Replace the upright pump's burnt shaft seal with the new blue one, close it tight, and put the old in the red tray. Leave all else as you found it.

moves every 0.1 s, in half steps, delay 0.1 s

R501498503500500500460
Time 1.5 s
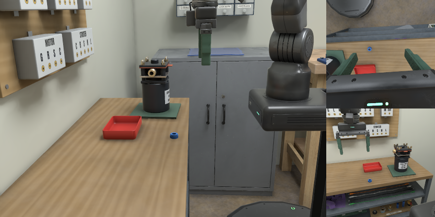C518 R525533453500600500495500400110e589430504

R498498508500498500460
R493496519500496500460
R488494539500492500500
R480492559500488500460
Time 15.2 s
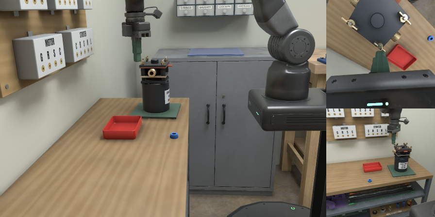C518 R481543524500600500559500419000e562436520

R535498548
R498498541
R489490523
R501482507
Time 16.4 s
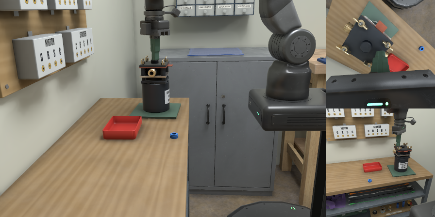C518 R493544528500600500559500419000e569433522

hold
hold
hold
R511498486
R521498470
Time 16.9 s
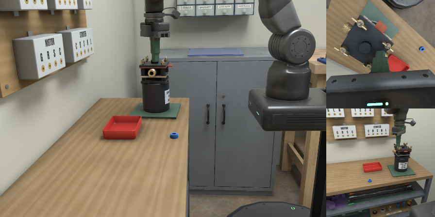C518 R493544527500600500559500419000e570433522

R527498467
R530500475
R537500489
R539498508
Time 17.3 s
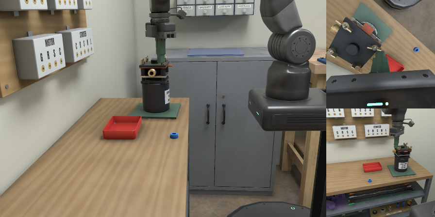C518 R499544522500600500559500419000e575431521

R536498522
R531498533
R501498552
R468498560
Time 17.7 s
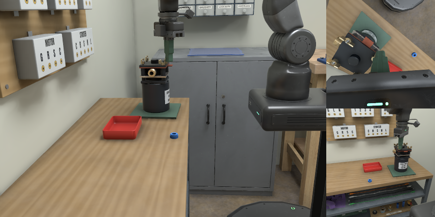C518 R504544528500600500559500419000e578430523

R442500523
R436500471
R476498435
R529498432
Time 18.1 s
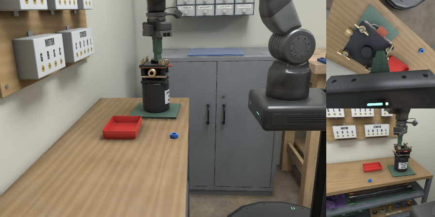C518 R494544526501600500559500419000e570432522

R568498475
R571498528
R527498564
R472498566
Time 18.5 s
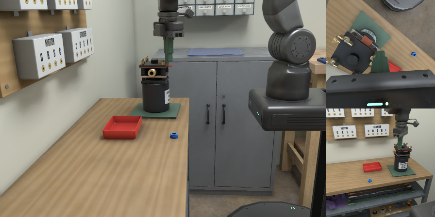C518 R504543530500600500559500419000e579429523

R435500524
R434500472
R478498436
R531498433
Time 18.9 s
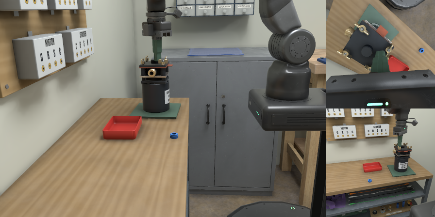C518 R495543524500600500559500419000e570432522

R566498474
R569498527
R526498566
R473498569
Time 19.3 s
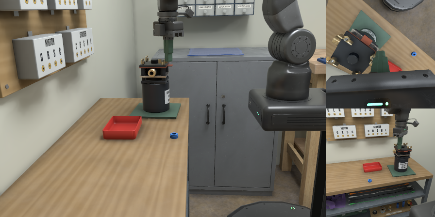C518 R505543528500600500559500419000e579429523

R437500525
R434500472
R476498435
R531498433
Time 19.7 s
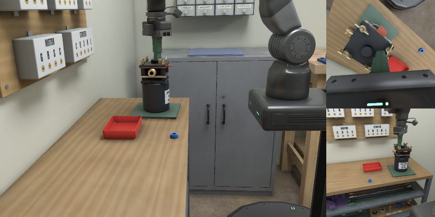C518 R494543526501600500559500419000e570432522

R568498475
R571498528
R527498564
R472498566
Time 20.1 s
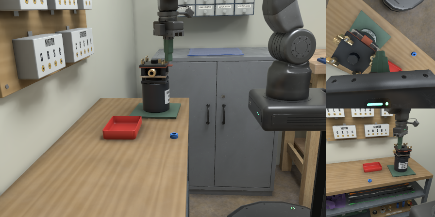C518 R505543528500600500559500419000e579429523

R437500525
R434500472
R476498435
R529498432
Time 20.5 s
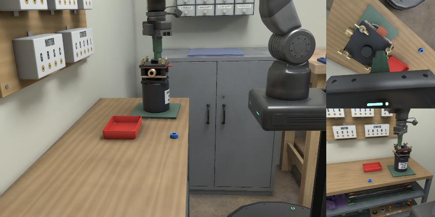C518 R495543524500600500559500419000e571432522

R567498477
R572498526
R535498548
R498496541
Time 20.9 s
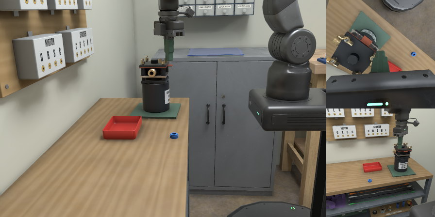C518 R506543527500600500559500419000e580429523

R488490525
R498484513
R507484517
R512490530
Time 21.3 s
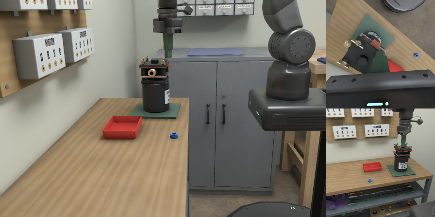C518 R505540532500600500559500419000e580429524

R518496546
R520498554
R518502546
R514508531
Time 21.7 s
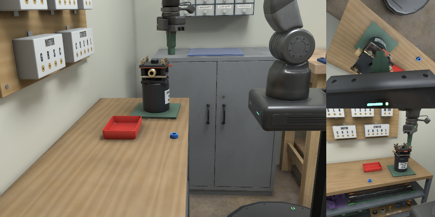C518 R508540542500600500559500419000e582428527

R508518515
R504522506
R502516501
hold
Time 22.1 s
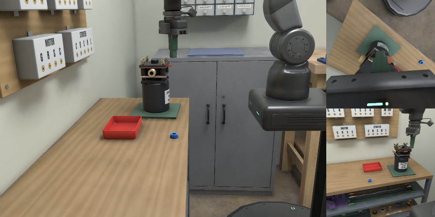C518 R509544544500600500559500419000e580429528

hold
hold
R490498515
R482498529
R476500535
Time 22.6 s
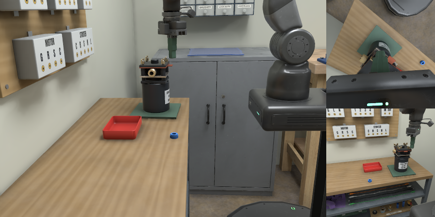C518 R507544547500600500559500419000e578429529

R473498527
R465498512
R463500493
R467500477
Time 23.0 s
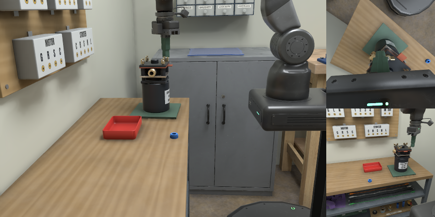C518 R500544549500600500559500419000e573431530

R474500467
R500498449
R535498441
R563498475
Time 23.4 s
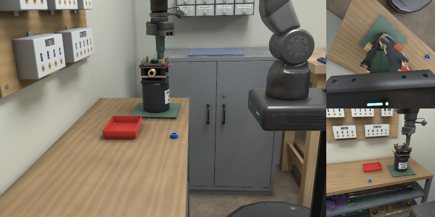C518 R501544539500600500559500419000e574431526

R567498526
R527498564
R473498569
R437500525
